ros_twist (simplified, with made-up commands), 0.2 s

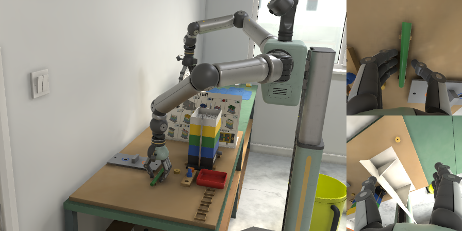R 582 -344 330, 0 0 -100, -37 -93 0, 126, tips 0 -74 145, 23 73 147, 0 73 147, -23 73 147. L 518 378 36, 0 0 -100, 100 2 0, 30, tips 0 25 145, 23 -23 147, 0 -23 147, -23 -23 146. Base. Camera 77 1702 739, 26 -92 -29, -96 -29 4

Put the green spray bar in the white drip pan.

right_twist: {linear: {x: 0.000, y: 0.000, z: 0.000}, angular: {x: 0.00, y: 0.00, z: 0.00}}
right_gripper: {position: 0.126}
right_thumb: {thumb_x: 0.000, thumb_y: 0.000, thumb_z: 0.000}
right_index: {index_x: 0.000, index_y: 0.000, index_z: 0.000}
right_middle: {middle_x: 0.000, middle_y: 0.000, middle_z: 0.000}
right_ring: {ring_x: 0.000, ring_y: 0.000, ring_z: 0.000}
left_twist: {linear: {x: 0.000, y: 0.000, z: 0.000}, angular: {x: 0.00, y: 0.00, z: 0.00}}
left_gripper: {position: 0.016}
left_thumb: {thumb_x: 0.000, thumb_y: -0.042, thumb_z: 0.003}
left_index: {index_x: 0.000, index_y: 0.036, index_z: 0.000}
left_middle: {middle_x: 0.000, middle_y: 0.031, middle_z: 0.000}
left_ring: {ring_x: 0.000, ring_y: 0.039, ring_z: -0.001}
cmd_vel: {linear: {x: 0.000, y: 0.000}, angular: {z: 0.00}}
